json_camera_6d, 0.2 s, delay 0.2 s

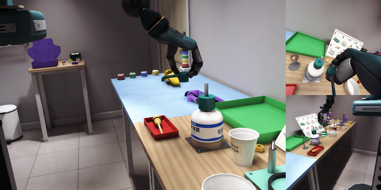R 122 -67 779, 13 88 46, 96 0 -27, 23, tips 15 25 124, 21 62 125, 4 65 125. Base. Camera 414, -7 -96 -28
{"arm": {"position": [0.122, -0.067, 0.779], "rotation": [0.242, -0.476, 0.845, 0.962, 0.001, -0.274], "gripper": 0.023, "thumb": [0.015, 0.025, 0.124], "index": [0.021, 0.062, 0.125], "middle": [0.004, 0.065, 0.125]}, "base": [0.000, 0.000, 0.000]}

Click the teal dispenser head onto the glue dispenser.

{"arm": {"position": [0.190, -0.090, 0.810], "rotation": [0.183, -0.474, 0.861, 0.976, -0.014, -0.216], "gripper": 0.009, "thumb": [0.017, 0.042, 0.120], "index": [0.020, 0.050, 0.121], "middle": [0.004, 0.060, 0.123]}, "base": [0.000, 0.000, 0.000]}
